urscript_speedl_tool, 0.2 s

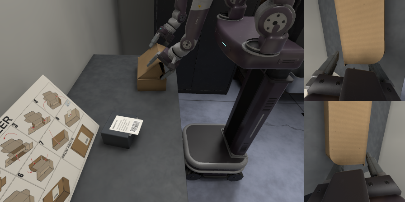R 22 470 1019, -59 76 -27, -71 -65 -28, 66. L 23 477 779, -59 77 23, 73 63 -26, 88. Base. Camera 604, 0 66 75, 100 0 0

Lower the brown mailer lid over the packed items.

speedl(in_tool([0.000, 0.000, 0.000, 0.00, 0.00, 0.00]), a=5) # right
rq_move(77) # right
speedl(in_tool([-0.004, 0.022, 0.027, 0.00, 0.00, 0.00]), a=5) # left
rq_move(17) # left
set_base([0.000, 0.000, 0.00])
